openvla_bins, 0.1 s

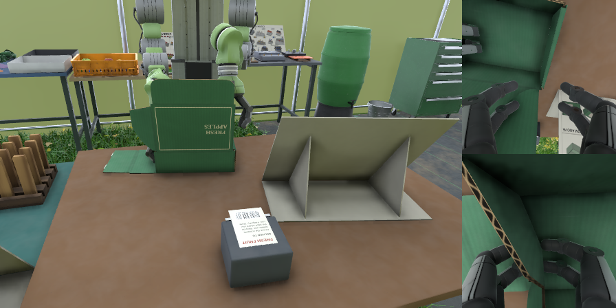R -221 28 1005, -3 90 44, 100 -1 9, 3, tips 18 -9 127, 18 10 127, -18 10 127, -18 -10 127. L -4 -89 919, 3 98 21, 97 -8 24, 66, tips 18 41 142, 18 -41 143, -18 -41 143, -18 41 142. Base. Camera 486, 3 -89 -45

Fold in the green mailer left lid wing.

128 120 123 126 127 127 50 128 123 128 128 133 128 128 133 128 128 123 128 120 125 142 129 133 131 134 128 128 128 128 128 128 128 128 128 128 128 128 128 128 128
